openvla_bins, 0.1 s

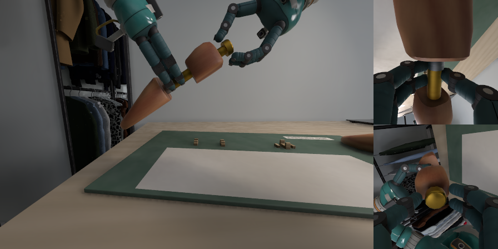R 86 -157 283, -81 58 8, 58 81 -3, 36, tips 0 -27 145, 12 26 146, -12 26 147. L -27 -96 299, 49 71 50, -17 -49 86, 13, tips 0 14 145, 12 -16 145, -12 -16 145. Base. Head 0 10. Camera 144, 0 -98 -18

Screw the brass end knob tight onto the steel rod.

128 128 128 164 106 122 73 128 128 128 128 128 128 128 128 128 128 128 128 131 126 128 0 128 128 128 128 128 128 128 128 128 128 128 128 128 128
